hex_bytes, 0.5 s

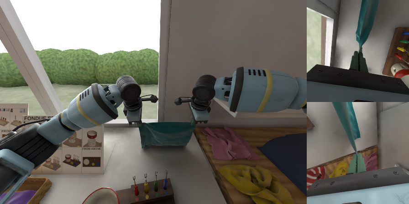R 194 324 388, 8 96 28, -1 -28 96, 2. L -66 325 383, 9 96 27, 3 27 -96, 2. Base. Head 0 29. Camera 576, 0 48 88, 100 0 0

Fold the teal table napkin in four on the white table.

8175AA8D18B38017EEFF27D8A588D075180180BFFF800800800800800
